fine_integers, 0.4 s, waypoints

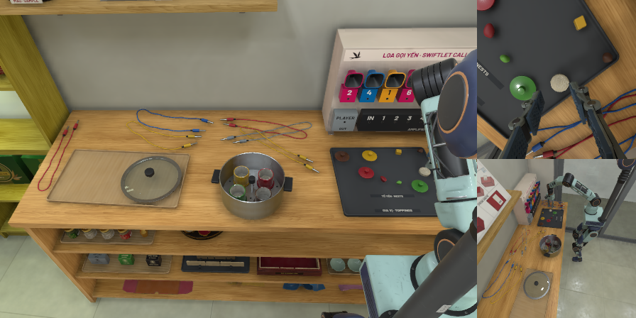R 540 -190 92, 0 -1 -100, 92 -40 1, 46. Base. Camera -319 443 1006, 68 4 -73, 3 -100 -3
53988,-19042,9185,26201,17173,-23,4596,0,0,0

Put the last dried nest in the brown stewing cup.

54086,-19053,8346,26029,17382,-24,5096,0,5,0
